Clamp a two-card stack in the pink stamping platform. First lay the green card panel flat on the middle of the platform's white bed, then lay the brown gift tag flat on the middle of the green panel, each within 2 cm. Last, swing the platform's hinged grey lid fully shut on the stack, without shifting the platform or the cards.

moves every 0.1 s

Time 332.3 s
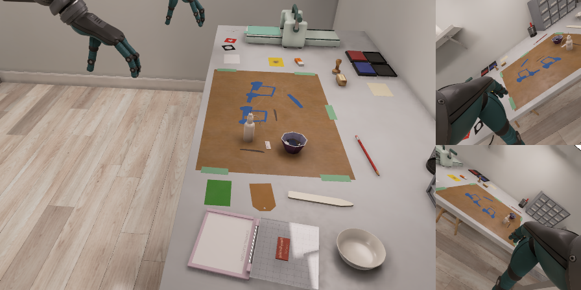C537 R439597449499600500600501493096t515488623i521606624m504606625r487607622e354483449 L475602557500600501400500507096t515512623i521394624m504394625r487393622e451562650

hold
B500498501
B500494504
B500487507
B500480511
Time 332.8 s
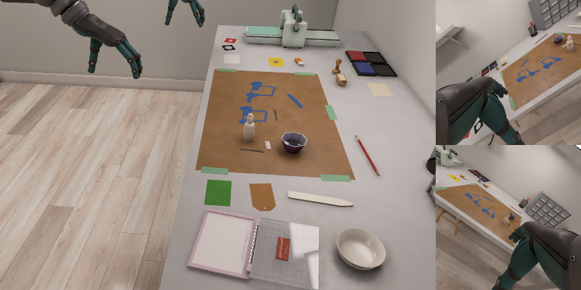C537 R441597447499600500600501494096t515488623i521606624m504606625r487607622e355483446 L475602555500600501400500506096t515512623i521394624m504394625r487393622e450562649

B500473515
B499467518
B499461521
B498456524
B497450527
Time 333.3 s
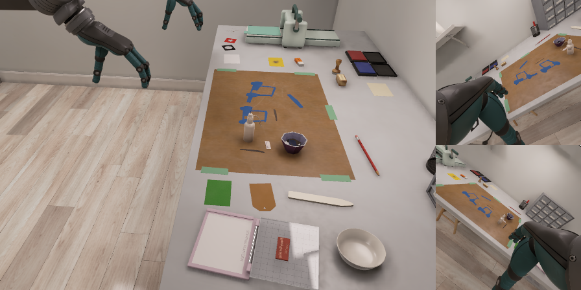C537 R448597434499600500600501502096t515488623i521606624m504606625r487607622e362483428 L474602544500600501400500498096t515512623i521394624m504394625r487393622e442562636

B496445530
B494441532
B492438534
B490434536
B488432537
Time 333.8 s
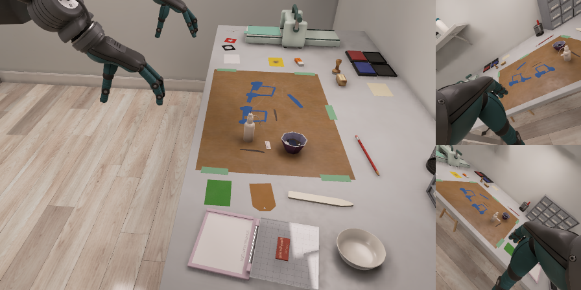C537 R459597412499600500599501515096t515488623i521606624m504606625r487607622e374482396 L470602525500600501401500486096t515512623i521394624m504394625r487393622e428562613

B485430538
B483429539
B481429539
B479430539
B478432538
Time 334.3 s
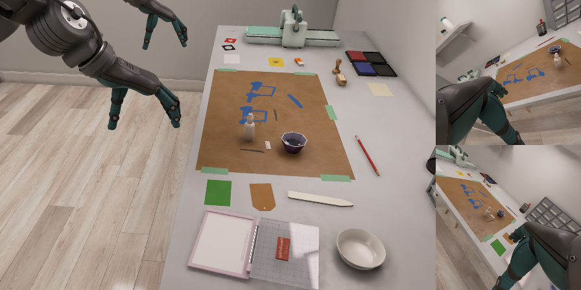C537 R469597388499600500596501529096t515488623i521606624m504606625r487607622e388482361 L464602502499600501404500471096t515512623i521394624m504394625r487393622e410562583

B476434538
B474436537
B474439535
B474444533
B474449531
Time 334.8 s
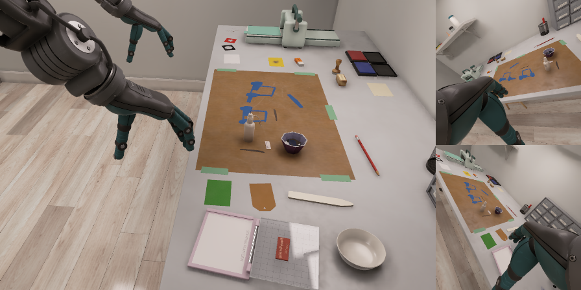C537 R476597369499600500591501541096t515488623i521606624m504606625r487607622e400482330 L456602480499600501409500459096t515512623i521394624m504394625r487393622e392562553

B475453529
B477458527
B479463524
B481468520
B483474517
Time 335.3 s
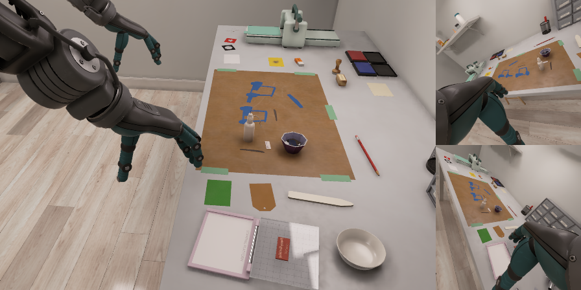C537 R480597357499600499587501549096t515488623i521606624m504606625r487607622e408482310 L450602466499600501413500451096t515512623i521394624m504394625r487393622e379562532

B486480514
B490485510
B494490506
hold
hold
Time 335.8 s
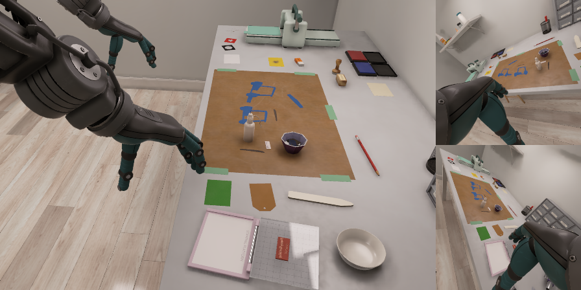C537 R481597353499600499586501552096t515488623i521606624m504606625r487607622e411483304 L448602462499600501414500449096t515512623i521394624m504394625r487393622e374562524

hold
hold
hold
hold
hold
Rt504502501i500502499
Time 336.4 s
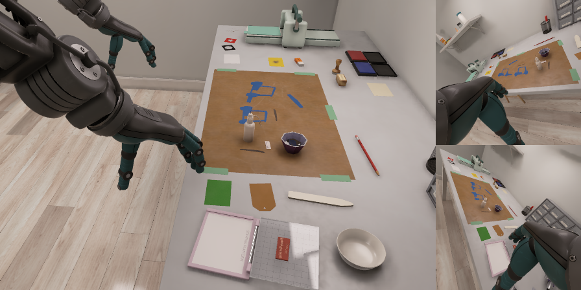C537 R481597354499600500586501552096t515488623i521606624m504606625r487607622e411483304 L448602462499600501414500449096t515512623i521394624m504394625r487393622e374562524

Rt531521502i501510496m500507499r500502499
Rt555551491i503526485m500518496r499512496
Rt553577470i505533478m500531489r497520491
Rt517586455i504526478m500531485r496531480
Rt488564462i503516484m501522486r496523483
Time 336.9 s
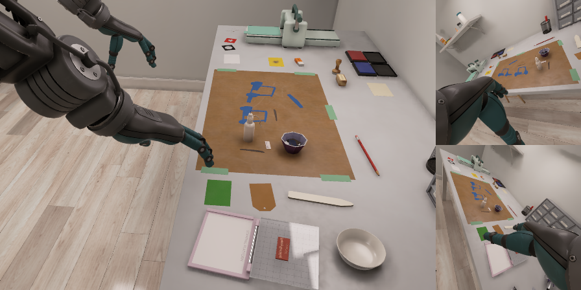C537 R481597354499600500586501552055t581568595i525637605m504638615r485630611e411483304 L448602462499600501414500449096t515512623i521394624m504394625r487393622e374562524

Rt479534480i501506493m501511491r498513489
Rt486512494i501503496m500508492r499506494
Rt492505498i500501499
Rt495503500i500503496
R500501501
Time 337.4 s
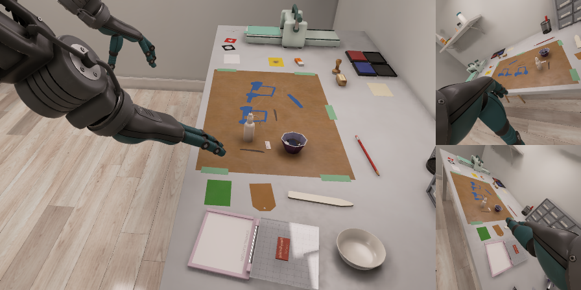C537 R481597354499600500586501552030t557603576i526642599m504653602r482645598e411483304 L448602462499600501414500449096t515512623i521394624m504394625r487393622e374562524

R500503502500499500500t498501499i500501498
R499506504499498501500t501501499i500501499
R499509505499498501500t500501499i500501499
R500511507499497500500t501500499
R500513508499496500500i501501498
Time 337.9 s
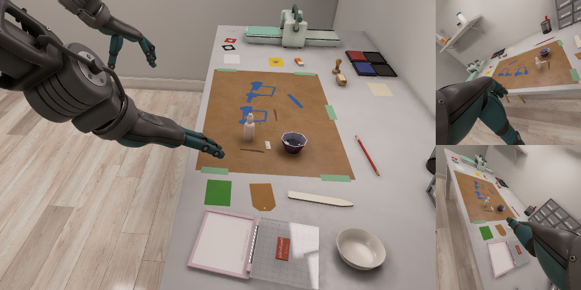C537 R480601356498600498584502555029t557603574i526642599m504653602r482645598e414487301 L448602462499600501414500449096t515512623i521394624m504394625r487393622e374562524

R499515510499496501500t501500500
R499517512499496501500t499501500i500502497
R500518513499496500500i500501499e517523490
R500519515499495499500i500501499e518526489
R499520517499495499500t499500500i500501499e518530489
